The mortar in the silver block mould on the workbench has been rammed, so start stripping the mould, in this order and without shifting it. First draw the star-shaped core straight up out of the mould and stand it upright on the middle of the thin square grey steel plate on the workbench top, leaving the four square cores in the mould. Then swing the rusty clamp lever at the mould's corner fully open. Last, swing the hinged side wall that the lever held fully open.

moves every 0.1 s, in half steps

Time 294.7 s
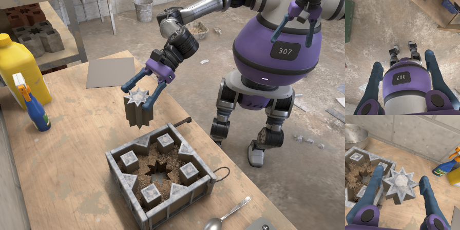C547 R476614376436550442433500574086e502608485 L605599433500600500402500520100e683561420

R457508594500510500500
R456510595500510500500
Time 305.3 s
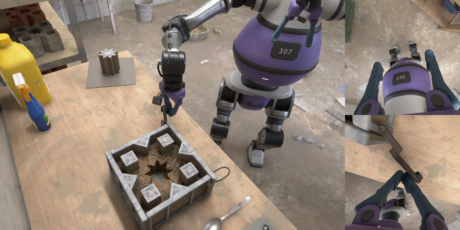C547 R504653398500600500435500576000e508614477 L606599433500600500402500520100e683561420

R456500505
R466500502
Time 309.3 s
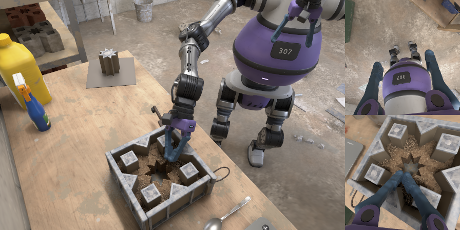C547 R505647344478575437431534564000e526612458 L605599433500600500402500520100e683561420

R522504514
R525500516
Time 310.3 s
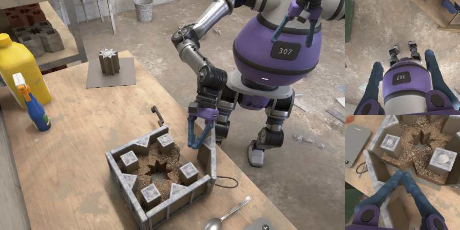C547 R522647356478574437431534564000e519621468 L606599433500600500402500520100e683561420

R560500536
R565500532
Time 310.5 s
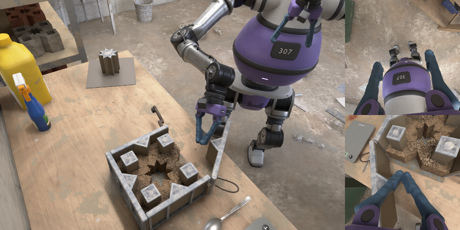C547 R529647360478574437431534564000e518622470 L605599433500600500402500520100e683561420

R568500527
R570498516
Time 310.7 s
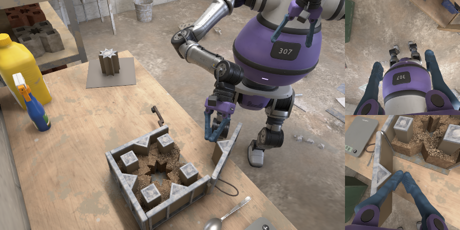C547 R538647363478574437431534564000e519624470 L605599433500600500402500520100e683561420

R571500507
R571502496
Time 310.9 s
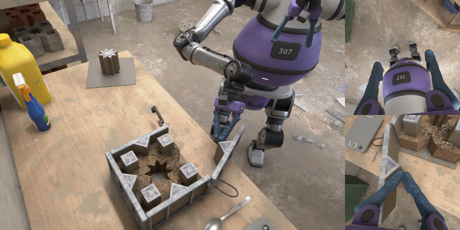C547 R546647364478574437431534564000e521625468 L605599433500600500402500520100e683561420

R571500486
R565498475
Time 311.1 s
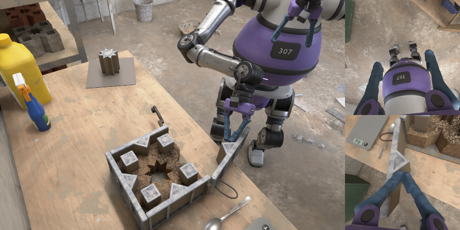C547 R552647363478574437431534564000e525625465 L605599433500600500402500520100e683561420

R559498467
R550500466
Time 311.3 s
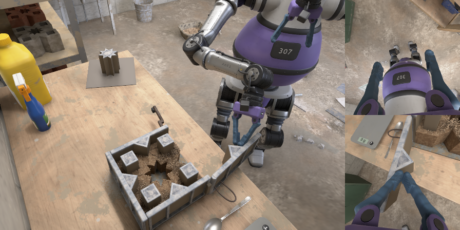C547 R560647358478575437431534564000e531625460 L605599433500600500402500520100e683561420

R539500468
R528500475
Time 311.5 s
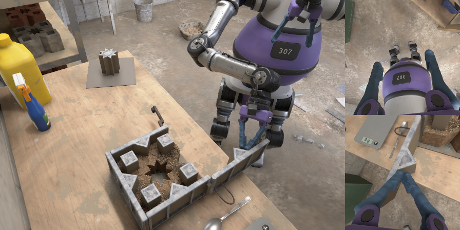C547 R564647355478575437431534564000e535624457 L605599433500600500402500520100e683561420

R520500480
R515500484
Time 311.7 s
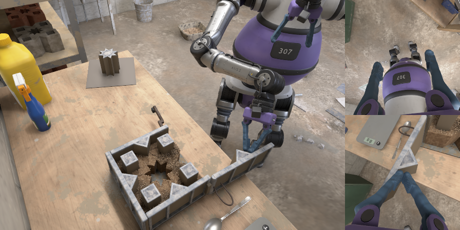C547 R566647352478574437431534564000e538623455 L605599433500600500402500520100e683561420

R510500488
R506500494
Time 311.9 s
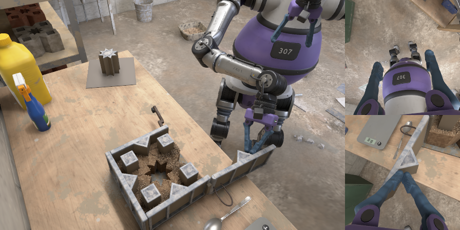C547 R566647352478575437431534564000e539623454 L605599433500600500402500520100e683561420

hold
hold
R499486502
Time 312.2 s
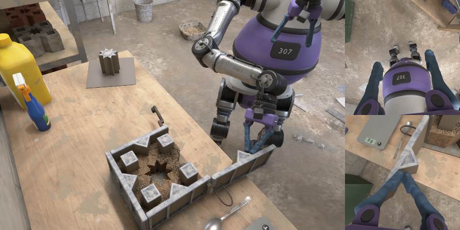C547 R566647352478575437431534564000e539623454 L605599433500600500402500520100e683561420

R496468507
R494442506
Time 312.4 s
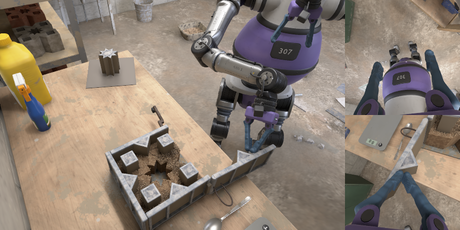C547 R566644352478574437431534564000e538622454 L605599433500600500402500520100e683561420

R496428502500500500540
R500424500500500500540
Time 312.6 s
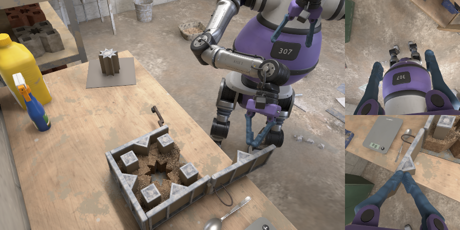C547 R565636353478574437431534564000e538618453 L605599433500600500402500520100e683561420

R502430501500500500540
R500446500500500500540
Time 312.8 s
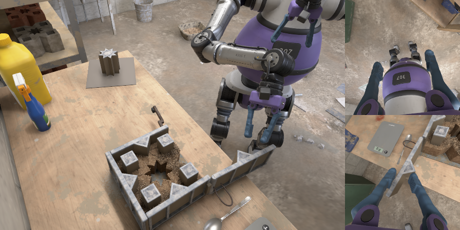C547 R566628353478574437431534564040e538615452 L606599433500600500402500520100e683561420

R500464500500500500540
R498482499
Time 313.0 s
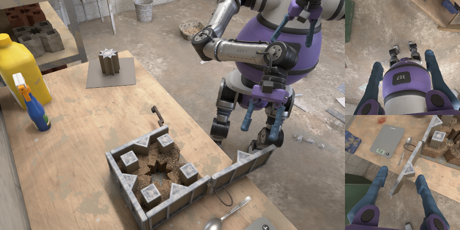C547 R566624353478574437431534564080e538613451 L605599433500600500402500520100e683561420

hold
hold
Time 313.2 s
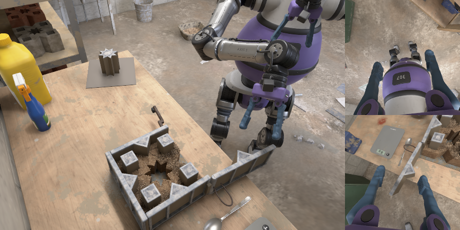C547 R565623353478574437431534564080e538612451 L605599433500600500402500520100e683561420

hold
hold
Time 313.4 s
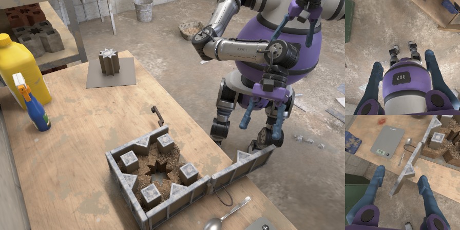C547 R565623353478574437431534564080e538612451 L605599433500600500402500520100e683561420

hold
hold
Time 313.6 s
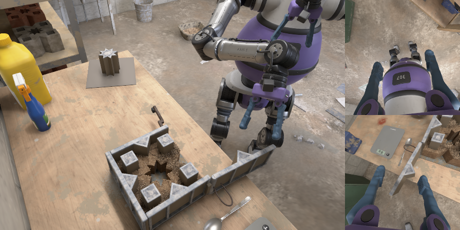C547 R565623353478574437431534564080e538612451 L605599433500600500402500520100e683561420

hold
hold
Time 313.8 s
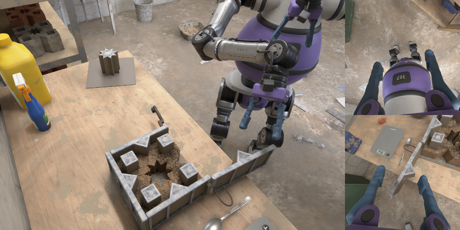C547 R565623353478574437431534564080e538612451 L605599433500600500402500520100e683561420

done
